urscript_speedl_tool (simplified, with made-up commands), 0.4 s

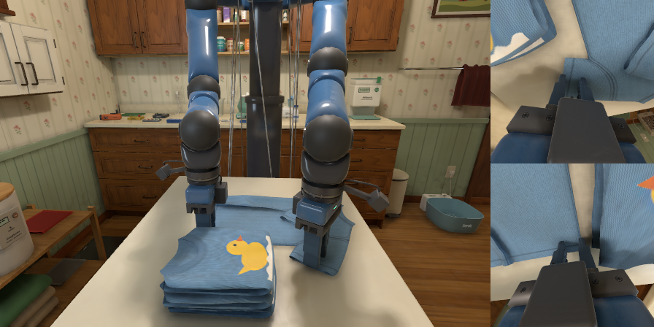R -85 323 473, 0 100 0, -9 0 -100, 26. L 129 323 398, 0 100 0, 59 0 81, 26. Base. Camera 1180, 0 33 94, 100 1 0

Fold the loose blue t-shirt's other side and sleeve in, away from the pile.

right: speedl(in_tool([0.000, 0.001, 0.006, 0.00, 0.00, 0.00]), a=5)
right: rq_move(185)
left: speedl(in_tool([0.000, 0.000, 0.010, 0.00, 0.00, 0.00]), a=5)
left: rq_move(184)
set_base([0.000, 0.000, 0.000])
